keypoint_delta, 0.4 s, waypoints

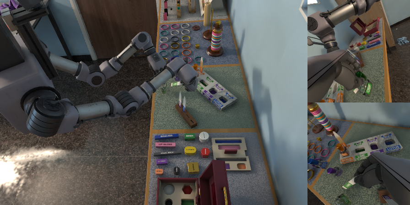R 54 975 943, -54 66 52, 82 56 14, 0, tips 15 42 124, 21 53 125, 5 53 125, -12 42 56, -28 39 52. L -79 956 967, 8 99 -12, -52 14 84, 13, tips 15 -32 124, 22 -60 125, 5 -61 125, -11 -55 122, -30 -56 110. Base. Camera 1083, -8 77 64, 99 11 0

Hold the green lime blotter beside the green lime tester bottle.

R497505502497497499504502500t502514495i499491496m500494498r500499500l500500500 L500522500506498489492502512t503477492i499512495m500511495r500500500l500500500 B500500500
